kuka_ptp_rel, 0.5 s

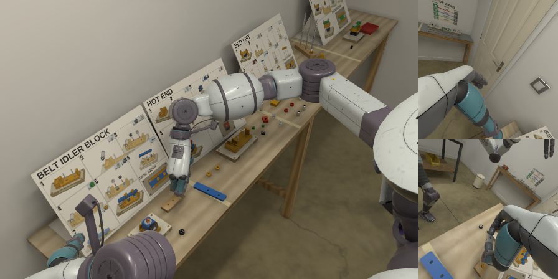R joints 112 50 -90 94 119 -67 -65, 704 -171 101, -2 -1 -100, -18 98 0, 8, tips 24 38 133, 26 77 136, 9 55 85. L joints 77 50 -11 129 41 -110 116, 697 343 424, 66 -44 -61, -42 -89 19, 119, tips 21 14 152, 30 -130 154, 6 -130 154. Torso joints 423. Base. Camera 294 543 1017, 31 -69 -65, -91 -41 0

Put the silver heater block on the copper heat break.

R: PTP_REL {A1 1.88, A2 -10.34, A3 -2.06, A4 -4.39, A5 -4.93, A6 7.89, A7 15.03}
R: GRIP(4.8)
L: PTP_REL {A1 0.17, A2 -0.03, A3 -0.04, A4 0.03, A5 0.02, A6 -0.12, A7 0.02}
